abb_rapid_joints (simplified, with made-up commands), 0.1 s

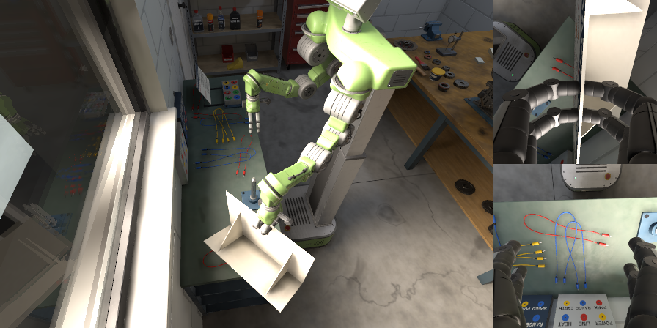R joints -14 -53 96 75 105 165 29, 367 -127 292, 0 0 -100, 0 100 0, 126, tips 18 -74 147, 18 74 147, -18 74 147, -18 -74 147. L joints 41 -13 85 46 106 163 -74, 398 478 311, 1 1 -100, 76 65 1, 0, tips 18 12 129, 18 -2 129, -18 -2 129, -18 13 130. Torso joints 823. Base. Camera 535 922 1250, -8 -62 -78, -99 13 -1
T_ROB_R: MoveAbsJ [-13.7,-52.9,96.3,75.0,104.9,164.9,28.5], v10, fine, tool0;
T_ROB_R: g_MoveTo 126.1;
T_ROB_R: Set_thumb [18.4,-73.8,146.7];
T_ROB_R: Set_index [18.4,73.6,146.7];
T_ROB_R: Set_middle [-18.4,73.6,146.7];
T_ROB_R: Set_ring [-18.4,-73.6,146.7];
T_ROB_L: MoveAbsJ [41.4,-12.5,85.4,45.7,106.2,163.4,-74.4], v10, fine, tool0;
T_ROB_L: g_MoveTo 0.0;
T_ROB_L: Set_thumb [18.4,12.5,129.4];
T_ROB_L: Set_index [18.4,-1.8,128.9];
T_ROB_L: Set_middle [-18.4,-1.7,128.8];
T_ROB_L: Set_ring [-18.4,12.8,129.6];
Set_torso [823.0];
Set_base [0.0,0.0,0.0];

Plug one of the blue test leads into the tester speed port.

T_ROB_R: MoveAbsJ [-13.7,-52.6,96.2,74.8,104.9,164.9,28.6], v20, fine, tool0;
T_ROB_L: MoveAbsJ [45.0,-15.8,87.4,46.9,105.8,163.8,-74.3], v200, fine, tool0;
T_ROB_L: Set_thumb [18.4,2.7,124.2];
T_ROB_L: Set_index [18.4,16.4,112.2];
T_ROB_L: Set_middle [-18.4,16.3,112.3];
T_ROB_L: Set_ring [-18.4,-3.9,120.3];
Set_base [-0.1,-0.1,0.0];
